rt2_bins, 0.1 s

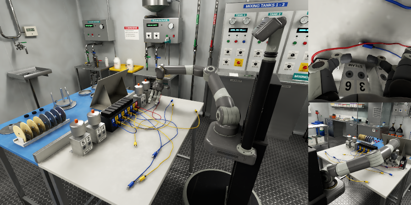R 678 -228 28, 15 9 -98, -21 98 6, 40, tips 0 -33 158, 30 124 157, 0 30 160, -30 124 157. Base. Camera 48 1048 668, 41 -81 -42, -90 -45 -2

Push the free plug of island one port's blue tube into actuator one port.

0 127 128 124 128 128 128 189 128 128 128 128 128 128 128 128 128 128 128 128 128 128 128
